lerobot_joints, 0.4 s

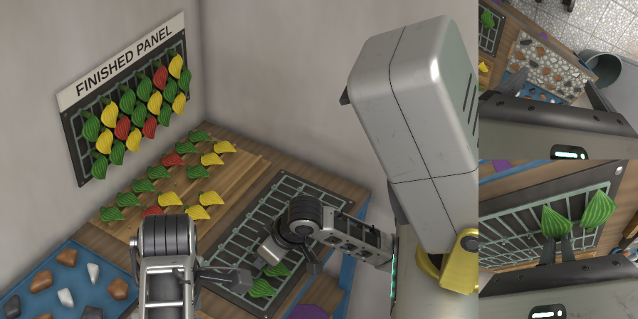R joints -11 11 -6 136 -2 -102 31, 342 -247 32, 40 -13 -91, 36 93 2, 12. L joints 109 37 -85 108 109 -101 73, 385 123 300, 0 0 -100, 0 100 0, 110. Torso joints 472. Base. Camera 197 544 1042, 18 -72 -67, -97 -23 -1
{"right_j1.pos": -10.5, "right_j2.pos": 11.4, "right_j3.pos": -6.0, "right_j4.pos": 136.3, "right_j5.pos": -1.6, "right_j6.pos": -102.3, "right_j7.pos": 30.7, "right_grip.pos": 11, "left_j1.pos": 108.6, "left_j2.pos": 37.4, "left_j3.pos": -85.0, "left_j4.pos": 108.0, "left_j5.pos": 109.4, "left_j6.pos": -100.6, "left_j7.pos": 73.2, "left_grip.pos": 100, "t1.pos": 472.1, "forward.pos": 0.0, "left.pos": 0.0, "turn_left.pos": 0.0}

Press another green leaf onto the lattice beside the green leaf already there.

{"right_j1.pos": -11.1, "right_j2.pos": 11.4, "right_j3.pos": -6.2, "right_j4.pos": 137.0, "right_j5.pos": -1.9, "right_j6.pos": -102.3, "right_j7.pos": 30.9, "right_grip.pos": 8, "left_j1.pos": 108.6, "left_j2.pos": 37.4, "left_j3.pos": -84.9, "left_j4.pos": 108.1, "left_j5.pos": 109.4, "left_j6.pos": -100.6, "left_j7.pos": 73.2, "left_grip.pos": 100, "t1.pos": 472.2, "forward.pos": -0.2, "left.pos": 0.0, "turn_left.pos": 0.0}
